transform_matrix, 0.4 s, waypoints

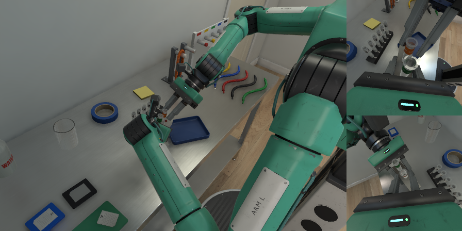R 445 214 183, 21 69 -69, 96 -28 2, 26. L 453 231 123, 22 -75 -63, -97 -23 -7, 40. Camera 80 730 742, 41 -62 -67, -78 -62 10
right matrix: 0.184 0.960 0.212 0.445 0.669 -0.280 0.689 0.214 0.721 0.015 -0.693 0.183; gripper: 0.026
left matrix: 0.088 -0.971 0.223 0.453 -0.626 -0.228 -0.746 0.231 0.775 -0.073 -0.628 0.123; gripper: 0.040

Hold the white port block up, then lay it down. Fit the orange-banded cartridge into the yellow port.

right matrix: 0.184 0.960 0.212 0.429 0.668 -0.280 0.689 0.157 0.721 0.015 -0.693 0.218
left matrix: 0.070 -0.978 0.199 0.455 -0.623 -0.199 -0.757 0.240 0.779 -0.071 -0.623 0.122; gripper: 0.000
